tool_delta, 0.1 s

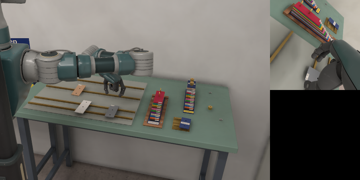R -75 690 1235, 1 100 0, 97 -1 -22, 54, tips 15 12 125, 24 82 126, 6 81 126, -10 40 66, -21 39 59. Base. Camera 768, 2 48 88, 100 -4 0

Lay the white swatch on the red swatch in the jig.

R479449509501499501501t500500500i500500500m500500500r500500499l500500500 B500500500
